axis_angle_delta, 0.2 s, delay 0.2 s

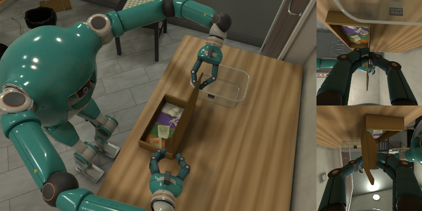R 617 -124 138, -28 88 -38, -95 -30 1, 30, tips 0 -24 145, 12 25 146, -12 23 146. L 587 176 142, 7 -76 -64, 100 9 1, 0, tips 0 6 145, 12 -7 146, -12 -7 146. Base. Camera 717 -402 818, -27 51 -82, 88 47 1

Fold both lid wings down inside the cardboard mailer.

right position: -0.1 0.6 0.3; rotation: 0.86 0.51 -0.05 1.3; gripper: 3.4; thumb: 0.0 -0.2 0.0; index: 0.0 -0.1 0.0; middle: 0.0 0.2 0.0
left position: 0.0 0.0 0.0; rotation: -0.29 -0.96 -0.02 0.1; thumb: 0.0 -2.7 -1.7; index: 0.0 2.2 -1.2; middle: 0.0 2.1 -1.1
base: 0.0 0.0 0.0
